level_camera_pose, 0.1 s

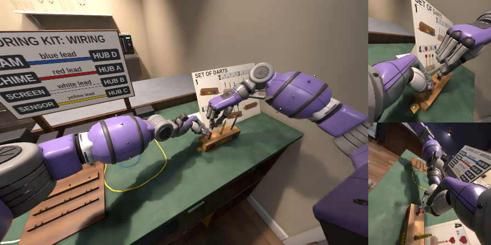R 116 304 376, -19 98 -1, -97 -19 -17, 0, tips 14 37 124, 16 54 126, 6 44 68, -10 42 60. L 99 353 381, 81 58 -8, -10 0 -100, 0, tips 13 -40 124, 19 -47 124, 6 -44 67, -10 -41 60. Base. Head -24 38. Camera 430, 0 62 79, 100 0 0
R529576344481598499403481483000t500500500i500500500m500500500r500500500 L525588345581558492490500400000t500500500i500500500m500500500r500500500 B500500500 E500500

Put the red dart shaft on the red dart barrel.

R529577343477597498404477483000t500505498i501494498 L526588345581558491490500401000t502496499i499502499 E501500
